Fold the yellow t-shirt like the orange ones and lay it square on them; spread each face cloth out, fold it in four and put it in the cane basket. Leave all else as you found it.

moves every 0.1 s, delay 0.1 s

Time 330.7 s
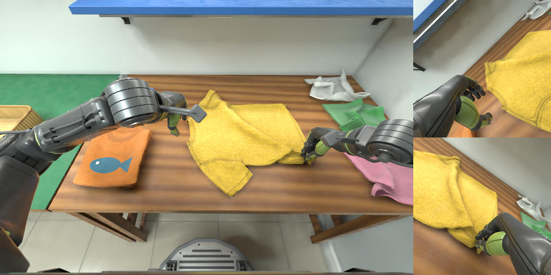C552 R576615319487599495499505600000t516541625i522553626m502547625r487547622l472549610e633554241 L481594331502599511481511402041t515481624i521426625m504425625r487425621l473423609e403579295 E500552

L527514492495489500500e531490519
L524515492495490500500e526487516
L520517493495493500500e522489512
L518518494496495500500e517492509
L516521495496498500500e514495506
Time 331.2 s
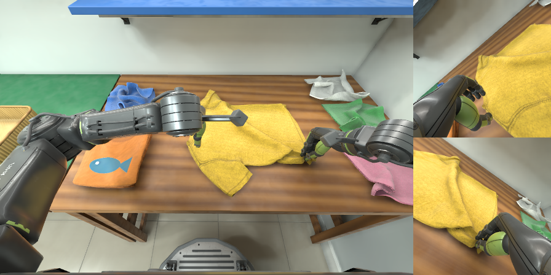C552 R576615319487599494499505600000t516541625i522553626m502547625r487547622l472549610e633554241 L494602327500600502498502400041t515481624i521426625m504425625r487425621l473423609e419575304 E500552

L513522496497500500500e510497504
L510522497497500500500e508502502
L508520498
L505517498499500499500
L503512498499500499500
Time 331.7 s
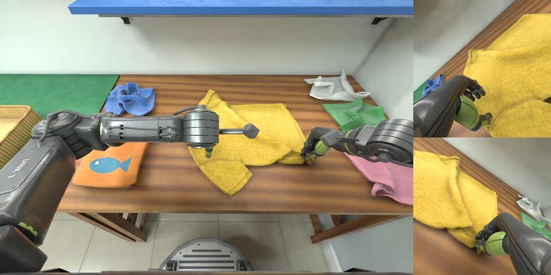C552 R575615319487599495499505600000t516541625i522553626m502547625r487547622l472549610e633554241 L501614326500600497500497400041t515481624i521426625m504425625r487425621l473423609e424575306 E500552

L500505499
hold
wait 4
L499500500
hold
hold
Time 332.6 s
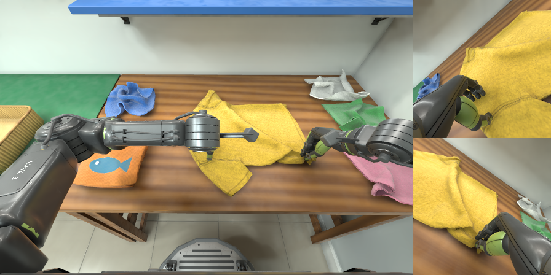C552 R576615319487599495499505600000t516541625i522553626m502547625r487547622l472549610e633554241 L502617326500600496500496400041t515481624i521426625m504425625r487425621l473423609e424577305 E500552

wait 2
L499500499
hold
L499501499
hold
L499501499
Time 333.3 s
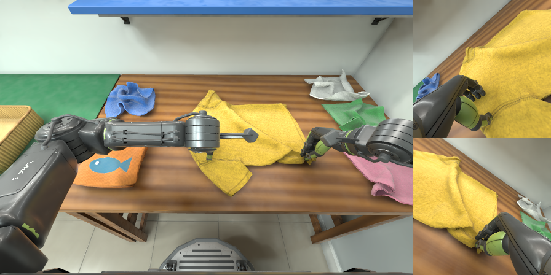C552 R576615319487599495499505600000t516541625i522553626m502547625r487547622l472549610e633554241 L501617326500600496500496400041t515481624i521426625m504425625r487425621l473423609e424577305 E500552

hold
L499501499
hold
L497501499
L494500499
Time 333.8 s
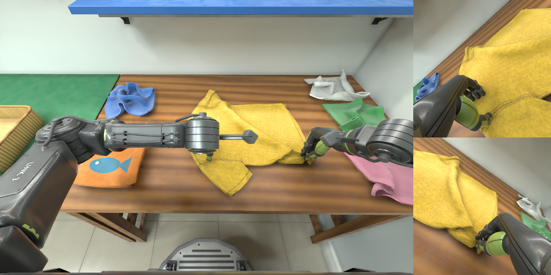C552 R576615319487599495499505600000t516541625i522553626m502547625r487547622l472549610e633554241 L501618325500600496500496400041t515481624i521426625m504425625r487425621l473423609e424578305 E500552

L491500498
L490500498
L489501498
L489501498
L489501498
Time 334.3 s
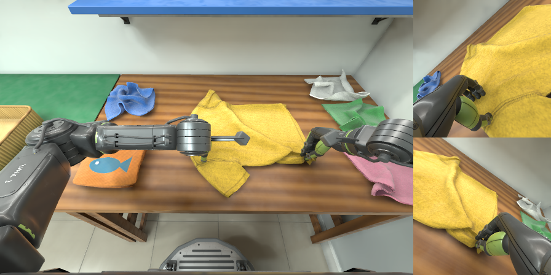C552 R576615319487599495499505600000t516541625i522553626m502547625r487547622l472549610e633554241 L497619325500600496499496400040t515481624i521426625m504425625r487425621l473423609e420578304 E500552

L490501498
L490501498
L489501498m499500501
L489501498
L490501498
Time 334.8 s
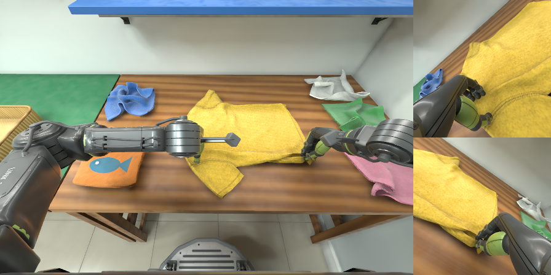C552 R576615319487599495499505600000t516541625i522553626m502547625r487547622l472549610e633554241 L492619324500600497499497400040t515481624i521426625m504426625r487425621l473423609e415578302 E500552

L491501498
L492501499
L494501499
L495501499
hold
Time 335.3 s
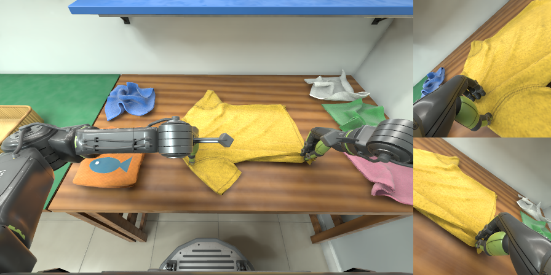C552 R576615319487599495499505600000t516541625i522553626m502547625r487547622l472549610e633554241 L488619324501600497499497400040t515481624i521426625m504426625r487425621l473423609e411578300 E500552

hold
Lm500499500
Li500499500
L499498499500500500500
L498495499
L498490498499500500500
L499484498
L499482498
